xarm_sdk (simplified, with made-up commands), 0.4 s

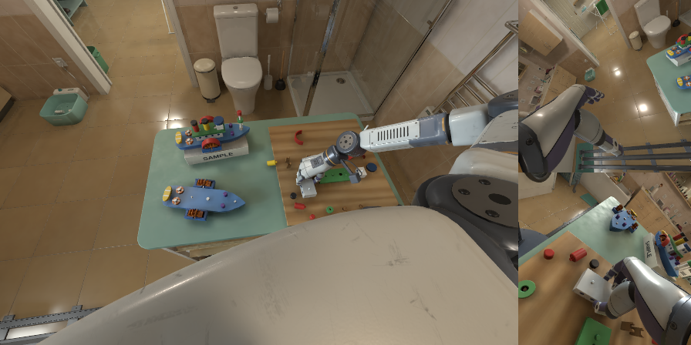R 357 -328 35, 0 -1 -100, 25 97 -1, 27, tips 15 17 124, 15 74 125, 6 44 71, -9 40 63, -21 39 57. L 338 506 532, 0 0 -100, -100 0 0, 96, tips 15 12 123, 21 -106 124, 4 -106 125, -13 -107 122, -28 -104 102. Base. Head -23 60. Camera 111 -26 707, 46 -19 -87, -39 -92 0
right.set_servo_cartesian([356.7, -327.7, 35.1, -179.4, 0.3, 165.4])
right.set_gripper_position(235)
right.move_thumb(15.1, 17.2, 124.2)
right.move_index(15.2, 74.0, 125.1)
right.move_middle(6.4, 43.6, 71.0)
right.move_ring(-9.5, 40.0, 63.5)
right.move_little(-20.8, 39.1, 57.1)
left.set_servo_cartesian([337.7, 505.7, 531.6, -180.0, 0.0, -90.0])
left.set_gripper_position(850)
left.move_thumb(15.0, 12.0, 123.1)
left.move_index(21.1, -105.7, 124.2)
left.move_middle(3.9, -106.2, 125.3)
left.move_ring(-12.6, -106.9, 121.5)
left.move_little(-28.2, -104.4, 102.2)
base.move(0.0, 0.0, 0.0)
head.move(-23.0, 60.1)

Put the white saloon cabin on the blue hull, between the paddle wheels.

right.set_servo_cartesian([356.8, -324.6, 53.9, -179.4, 0.3, 165.4])
right.set_gripper_position(101)
right.move_thumb(17.1, 46.8, 116.4)
right.move_index(18.1, 45.3, 116.3)
right.move_middle(6.5, 43.7, 66.1)
right.move_ring(-9.5, 40.2, 58.7)
right.move_little(-20.7, 39.9, 53.5)
left.set_servo_cartesian([337.7, 505.8, 531.6, -180.0, 0.0, -90.0])
base.move(0.0, 0.1, 0.0)
head.move(-22.9, 60.0)
